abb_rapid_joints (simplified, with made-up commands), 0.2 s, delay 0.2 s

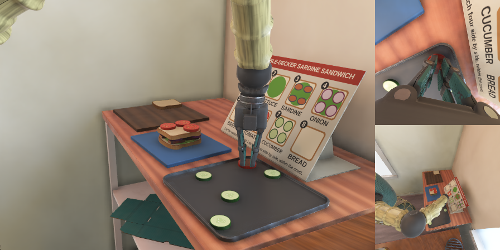R joints 132 41 17 104 -61 -46 -4, 713 -396 30, 0 1 -100, 57 -82 -1, 13. Torso joints 672. Base. Camera 40 -897 394, 64 70 -32, 74 -67 0
MoveAbsJ [132.0,41.2,16.8,104.4,-61.1,-46.2,-4.0], v10, fine, tool0;
g_MoveTo 13.1;
Set_torso [672.3];
Set_base [0.0,0.0,0.0];

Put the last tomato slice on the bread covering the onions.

MoveAbsJ [132.9,42.0,15.8,105.1,-61.5,-46.1,-4.3], v30, fine, tool0;
